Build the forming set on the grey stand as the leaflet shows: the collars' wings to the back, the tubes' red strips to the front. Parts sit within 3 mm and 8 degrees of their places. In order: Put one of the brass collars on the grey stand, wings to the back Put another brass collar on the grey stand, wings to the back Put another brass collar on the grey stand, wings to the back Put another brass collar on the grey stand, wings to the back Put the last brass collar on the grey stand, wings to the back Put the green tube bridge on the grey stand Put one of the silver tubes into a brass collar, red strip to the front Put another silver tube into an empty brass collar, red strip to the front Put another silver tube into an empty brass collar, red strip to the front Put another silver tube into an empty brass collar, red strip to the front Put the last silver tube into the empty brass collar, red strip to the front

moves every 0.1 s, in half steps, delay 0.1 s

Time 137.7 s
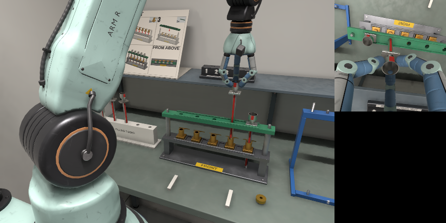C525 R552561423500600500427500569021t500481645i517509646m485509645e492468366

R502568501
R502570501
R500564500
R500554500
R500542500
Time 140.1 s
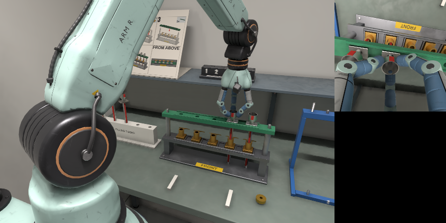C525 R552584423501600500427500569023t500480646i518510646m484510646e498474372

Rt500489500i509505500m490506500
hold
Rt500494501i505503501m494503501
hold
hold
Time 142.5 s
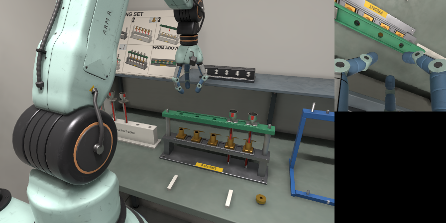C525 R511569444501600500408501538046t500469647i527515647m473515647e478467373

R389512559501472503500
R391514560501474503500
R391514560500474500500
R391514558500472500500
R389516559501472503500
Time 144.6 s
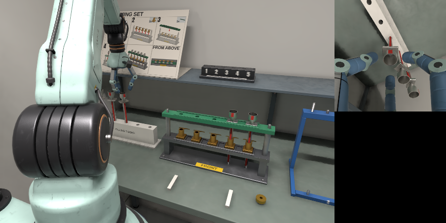C525 R450580476500600500401500487046t500469647i527515647m473515647e457482396

R500528500
R500522500
R500512500
R500504500
hold
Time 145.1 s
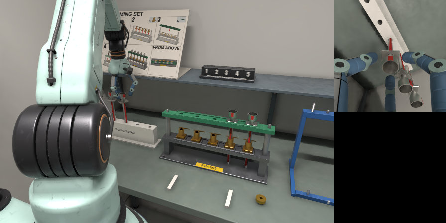C525 R450585476500600501401500487046t500469647i527515647m473515647e457484398

hold
R500500500t500506500i494497500m506497500
Rt500512500i489494500m511494500
Rt500513500i489494500m511494500
Rt500504499i495497498m505497498
Rt500512495i484491492m516491492
Rt500521489i474485483m526485483
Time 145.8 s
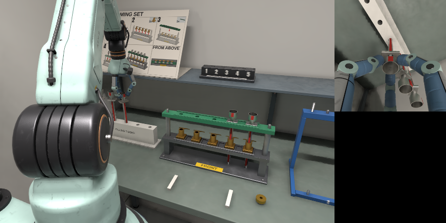C525 R450585476500600501401500487025t500480647i518510647m482511647e457484398

Rt500527485i468482477m532482477
Rm531482477
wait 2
R500492500
R500482500
R500466500
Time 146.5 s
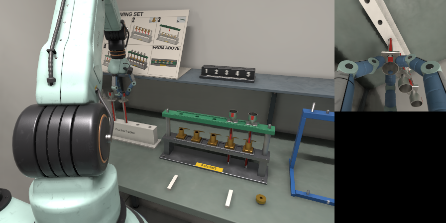C525 R450584476500600500401500488021t500482646i516509645m484510646e457483397

R500454500
R501448498
R500444500
R500442500
R500442500
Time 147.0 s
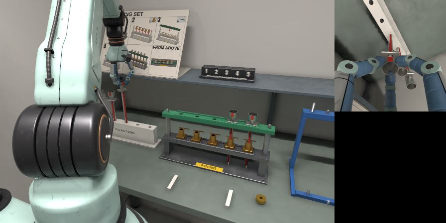C525 R450571476500600501401500488021t500482646i516509645m484510646e457480394

R503438497
R508432495500502500500
R524434486500508500500
R543436475498514499500
R564442464498522499500
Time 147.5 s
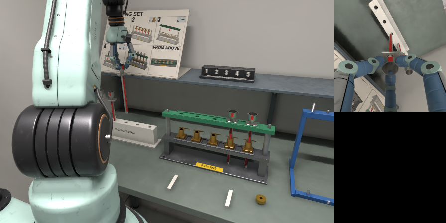C525 R454553474500600501400500492021t500482646i516509645m484510646e459475388

R582446456500528500500
R594450447500530500500
R599454445498532499500
R599462445498534499500
R599466445498534499500
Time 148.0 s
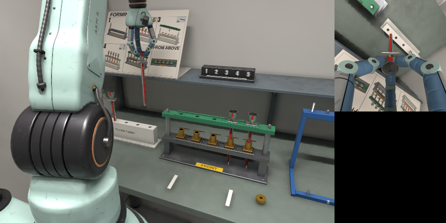C525 R477539462500600501402499519021t500482646i516509645m484510646e466467376

R602468444498534499500t500525485m530480477
R601470446498534499500
R604470444498534499500
R602472442498534499500
R602476442499534497500
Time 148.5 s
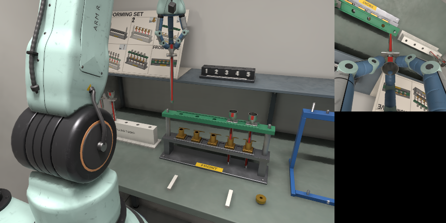C525 R508530445499600500415499552021t500482646i516509645m484509646e474463364

R602480444499534497500
R596488448498534499500
R588496453498530499500
R571510462499524497500
R555520471501518498500
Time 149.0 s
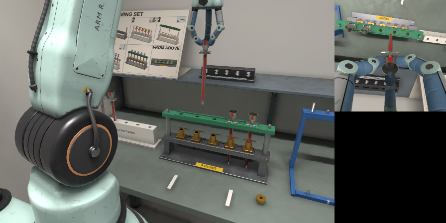C525 R531528433499600500432500573021t500482646i515509645m484509646e480463362

R535532481500512500500i471482478
R519540490498506499500
R508534495
R503522499501502498500
hold
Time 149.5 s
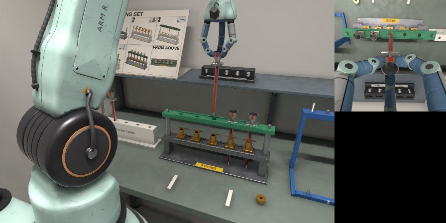C525 R538536429500600500437500578021t500482646i516509645m484509646e483464362

R500502500500500500500
R500500500
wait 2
R500500500
R502502501
R502506501
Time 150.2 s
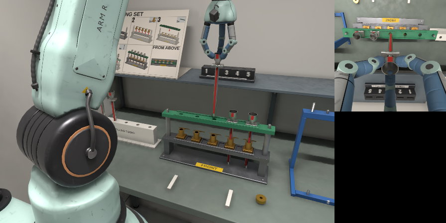C525 R538537429500600500438500578021t500482646i516509645m484509646e483464362

R502508501
R502510501
R504510501
R502510501
R501510498
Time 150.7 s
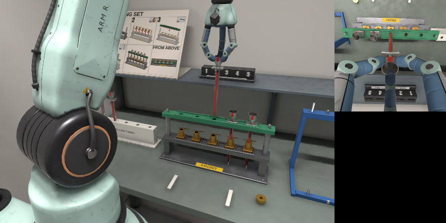C525 R539539429500600500438500578021t500482646i516509645m484509646e484464362

R501508498
R500508500
R500508500
hold
R500502500
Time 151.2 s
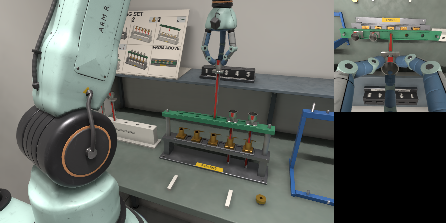C525 R539542429500600500438500578021t500482646i516509645m484509646e484464363

Rt500526484i471482479m530480477
hold
hold
R498504499
R496514499
R496528499500502500500
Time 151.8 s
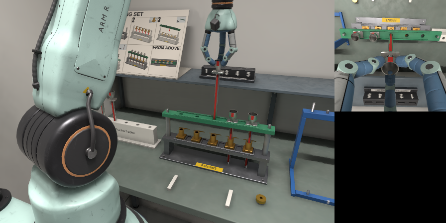C525 R539543429500600500438500578021t500482646i516509645m484509646e484464363

R496540499
R496550499
R498556499
R500558500
R500562500
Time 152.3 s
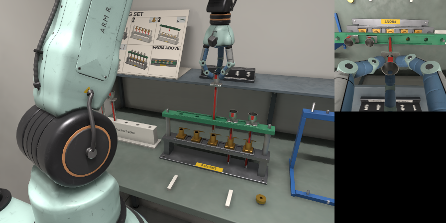C525 R538556429500600500438500579021t500482646i516509645m484509646e486466365

R500570500
R500576500
R500576500
R500568500
R500552500
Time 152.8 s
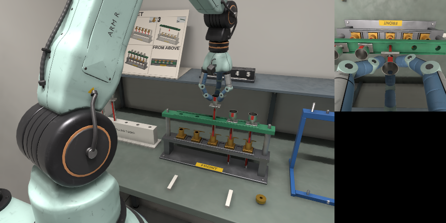C525 R538574429500600500438500579021t500482646i516509645m484509646e489469369

R500540500
R500526500
R500516500
R500506500500502500500
hold
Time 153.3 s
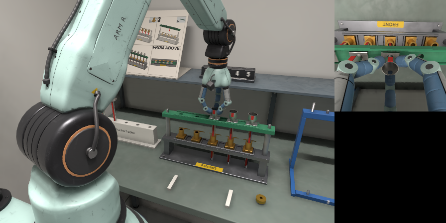C525 R538584429500600500438500579021t500482645i516509645m484510646e492472373

hold
R500500500
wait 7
Rt499525485i472483481m529480479
Rt500513494i486491493m515489492
R500502500t500499500i500500501m500500501
Rt500498500i502501500m498501500
R501504498t500496500i503502500m497502500
Rt500490500i509505499m492505499
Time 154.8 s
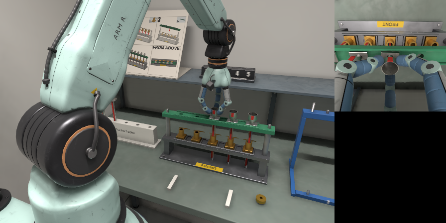C525 R538584429500600500439500579026t500479646i518510646m481511647e492472373

Rt500489501i510506500m490505500
Rt500493500i508505500m493504500
Ri503502501
hold
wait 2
R500498500t500499501
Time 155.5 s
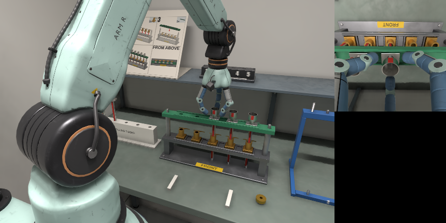C525 R538584428500600500439500579046t500470646i527515647m473516646e492472373

R500494500
R500486500
R497472501
R496454500
R487446506500498500500
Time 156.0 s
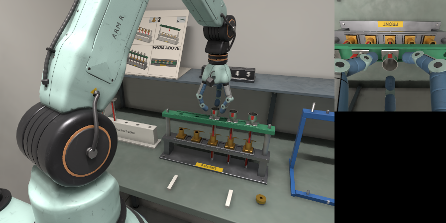C525 R538578429500600500439500579046t500468647i527515647m473516646e490470371

R476446513
R456458522500496500500
R436470534500494500500
R415482545500492500500
R399492554500492500500
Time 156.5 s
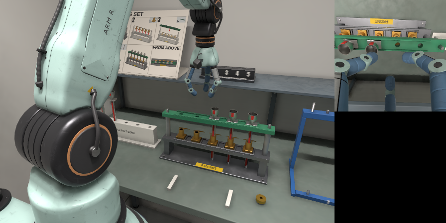C525 R524568436501600500435500576046t500468647i527515647m473516646e482466369

R391500558499492502500
R391506560501490503500
R391510560501490503500
R391512558501490503500
R389514559499490502500
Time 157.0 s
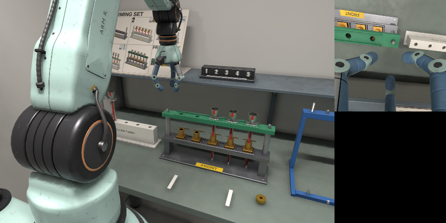C525 R497569450501600500430500571046t500469647i527515647m473516646e475467374

R391514560500492500500
R388514561502492501500
R389514559501490503500
R391516560501490503500
R391516560501490503500
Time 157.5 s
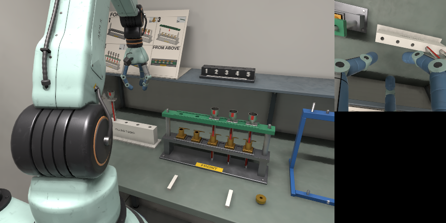C525 R463573467501600499423501564046t500469647i527515647m473516646e463475388

R396514556502492501500
R407512549502492501500
R423510542502492501500
R441510534
R457506525501496503500
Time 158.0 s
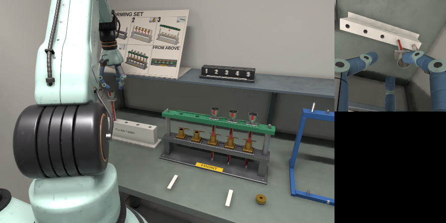C525 R440577480501600500419501559046t500469647i527515647m473516646e452485398

R474504514
R486502508
hold
hold
hold
R502506501
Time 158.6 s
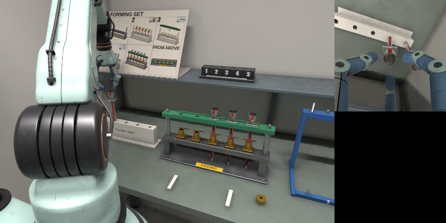C525 R436577482500600500418500558046t500469647i527515647m473516646e451487400

R501514503
R501526503
R502534501
R502530501
R500520500
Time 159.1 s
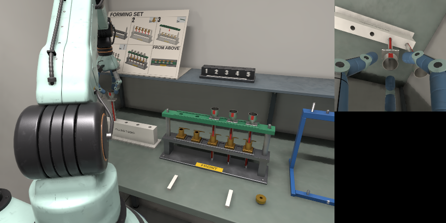C525 R436583482500600500418500558046t500469647i527515647m473516646e451488401

hold
R500502500
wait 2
Rt500513500i489494500m510494501
hold
Rt500513500i489494500m510494500
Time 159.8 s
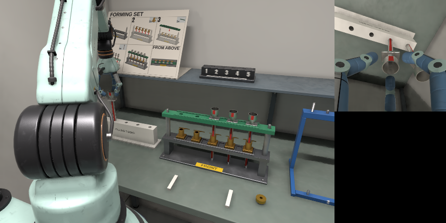C525 R436585482500600500418500558043t500471647i525514647m474515647e451489402

hold
Rt500505498i493496497m507496497
Rt500514492i482489489m519489489
Rt500519488i476486483m526485483
Rt500516491i479488487m522487487
Rt500518491i478487486m523486486
Rt500522488i473485481m529484481
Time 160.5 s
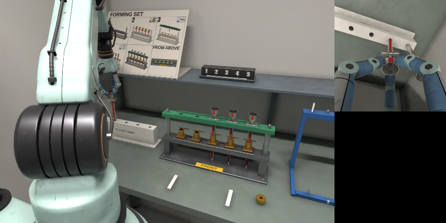C525 R436585482500600500418500558021t500482646i516509646m482510646e451489402

Rt500524487i471484479m530483479
R500496500m530483478
R500488500t500523487
R500474500
R501462498
R501452498
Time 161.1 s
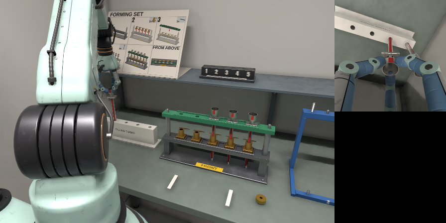C525 R436580482500600500418500558021t500483646i515509646m483510646e451488401

R500444500
R498442499
R498442499
R503440499
R506436496
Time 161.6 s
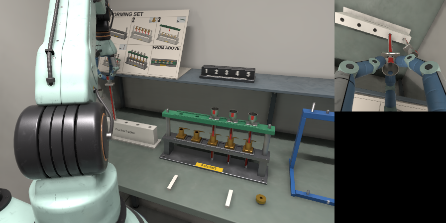C525 R436564482500600501418500558021t500483646i515509646m483510646e451484397

R516434491
R532436482500502500500
R554442469500506500500m529482479
R573444459500508500500
R586450451498508499500
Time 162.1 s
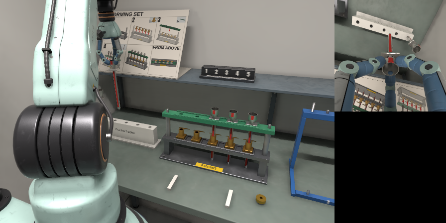C525 R445549477500600501420499560021t500483646i515509646m483510646e455478392

R594454447498508499500
R597460446500508500500
R600464443500508500500
R602466444498508499500
R602468444498508499500
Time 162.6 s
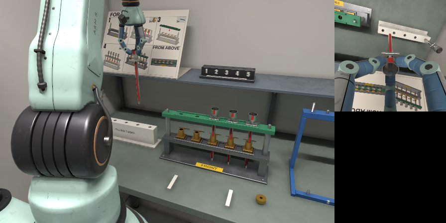C525 R474537462499600501425499566021t500483646i515509646m483510646e466466374

R602470444499510497500
R600470443499510497500
R602472442498508499500
R602476442498508499500
R598484447499510497500
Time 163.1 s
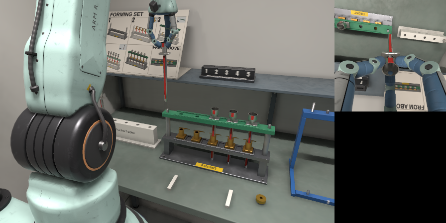C525 R499530448499600501430499572021t500483646i515509646m483510646e471462365

R591490450499508497500
R580502457498506499500
R564512464498506499500
R545524476
R529534485499502497500
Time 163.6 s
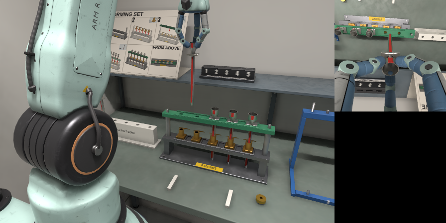C525 R521530436499600500435499576021t500483646i515509646m483510646e476462361

R515536493501502498500
R505526498
R501514498
R498506499
hold
